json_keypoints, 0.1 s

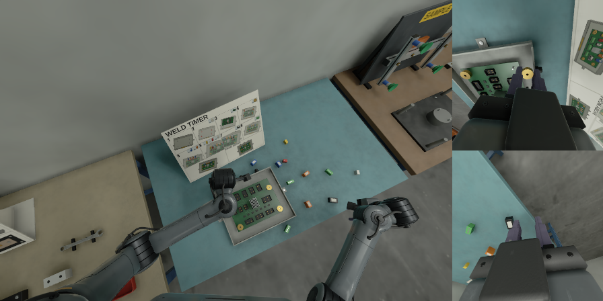R 261 -510 936, 0 0 -100, -100 0 0, 32. L 342 15 926, 0 0 -100, 99 11 0, 23. Base. Camera 216 2 1714, 36 1 -93, 3 -100 0
{"right": {"points": [261.2, -510.4, 1056.2, 286.5, -510.5, 936.1, 235.0, -510.2, 936.3]}, "left": {"points": [341.8, 14.5, 1046.4, 363.7, 17.2, 926.5, 320.8, 12.4, 926.3]}, "base": [0.0, 0.0, 0.000]}

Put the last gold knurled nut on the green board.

{"right": {"points": [261.3, -510.5, 1056.4, 286.6, -510.5, 936.3, 235.0, -510.3, 936.5]}, "left": {"points": [335.0, 10.2, 1045.4, 351.1, 14.9, 925.5, 319.6, 6.2, 925.4]}, "base": [0.2, -0.1, 0.000]}
